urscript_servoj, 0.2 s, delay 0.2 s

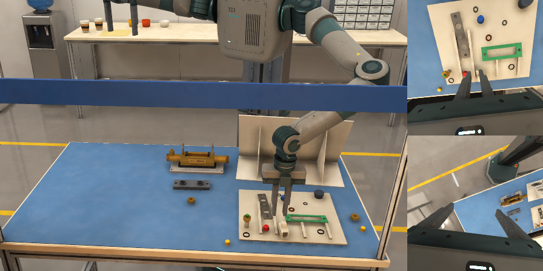R joints 112 80 -80 127 -67 112 -128, 384 -435 519, 0 0 -100, 0 100 0, 128. L joints 66 53 -93 85 -103 66 -114, 604 407 80, 0 -1 -100, -52 85 -1, 23. Torso joints 930. Base. Camera 1619 788 889, -74 -49 -45, -55 83 0
servoj([1.9485, 1.3986, -1.3943, 2.2137, -1.1699, 1.9596, -2.2412]) # right
rq_move(0) # right
servoj([1.1593, 0.9202, -1.6301, 1.4806, -1.7930, 1.1594, -1.9839]) # left
rq_move(209) # left
set_torso([0.930])
set_base([0.000, 0.000, 0.0000])

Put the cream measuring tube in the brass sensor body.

servoj([1.1504, 0.9136, -1.6142, 1.3888, -1.7628, 1.1505, -1.9849]) # left
set_base([0.000, 0.000, -0.0005])
